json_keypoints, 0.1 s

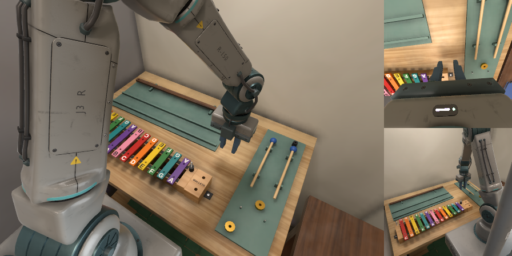R 459 -97 934, -1 0 -100, 0 -100 0, 26. Camera 67 -213 1436, 58 36 -73, 53 -85 1
{"arm": {"points": [460.7, -97.3, 1053.7, 459.3, -74.0, 933.7, 459.5, -120.1, 933.7]}}

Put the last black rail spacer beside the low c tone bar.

{"arm": {"points": [509.4, -138.0, 1052.6, 508.2, -114.7, 932.7, 508.0, -160.9, 932.6]}}
